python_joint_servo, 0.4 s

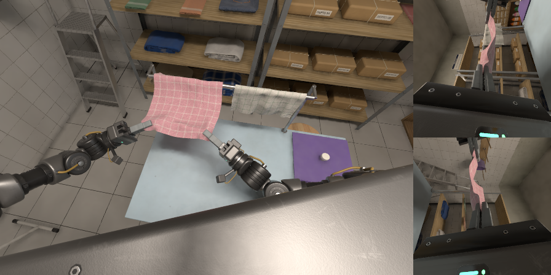R joints 15 37 -82 110 47 6 -83, 437 -84 251, 79 59 17, -31 14 94, 2. L joints 44 39 -89 78 19 51 -48, 516 107 252, 14 -98 17, 31 -12 -94, 2. Torso joints 937. Base. Head -12 60. Camera 115 -13 796, 49 -10 -87, -21 -98 0
right.servo_j([0.255, 0.644, -1.433, 1.926, 0.824, 0.099, -1.456])
right.gripper.move(0.002)
left.servo_j([0.771, 0.689, -1.553, 1.367, 0.333, 0.893, -0.840])
left.gripper.move(0.002)
torso.move(0.937)
base.move(0.000, 0.000, 0.000)
head.move(-0.209, 1.047)

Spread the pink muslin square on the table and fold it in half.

right.servo_j([0.249, 0.682, -1.476, 2.008, 0.786, 0.049, -1.365])
left.servo_j([0.808, 0.760, -1.600, 1.463, 0.241, 0.876, -0.772])
left.gripper.move(0.001)
head.move(-0.212, 1.046)
